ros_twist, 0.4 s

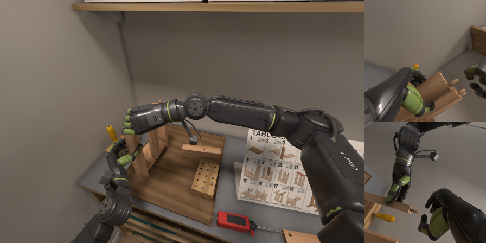R 511 56 331, 73 54 -42, -57 82 8, 8, tips 17 31 106, 18 64 108, 6 43 74, -10 40 66, -22 39 59. L 524 80 226, 79 -61 0, -61 -79 0, 53, tips 15 -13 124, 22 -81 125, 4 -81 125, -12 -82 122, -27 -76 109. Base. Head -13 38. Camera 107 -19 632, 77 -17 -61, -22 -98 0

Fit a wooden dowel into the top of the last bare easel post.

right_twist: {linear: {x: -0.017, y: -0.012, z: 0.025}, angular: {x: 0.01, y: 0.02, z: 0.00}}
right_gripper: {position: 0.008}
right_thumb: {thumb_x: 0.000, thumb_y: 0.000, thumb_z: 0.000}
right_index: {index_x: 0.000, index_y: 0.000, index_z: 0.000}
right_middle: {middle_x: 0.000, middle_y: 0.000, middle_z: 0.000}
right_ring: {ring_x: 0.000, ring_y: 0.000, ring_z: 0.000}
right_little: {little_x: 0.000, little_y: 0.000, little_z: 0.000}
left_twist: {linear: {x: 0.000, y: 0.000, z: 0.000}, angular: {x: 0.00, y: 0.00, z: 0.00}}
left_gripper: {position: 0.039}
left_thumb: {thumb_x: 0.000, thumb_y: 0.000, thumb_z: 0.000}
left_index: {index_x: 0.000, index_y: 0.000, index_z: 0.000}
left_middle: {middle_x: 0.000, middle_y: 0.000, middle_z: 0.000}
left_ring: {ring_x: 0.000, ring_y: 0.000, ring_z: 0.000}
left_little: {little_x: 0.000, little_y: 0.000, little_z: 0.000}
cmd_vel: {linear: {x: 0.000, y: 0.000}, angular: {z: 0.000}}
head: {pan: 0.00, tilt: 0.00}
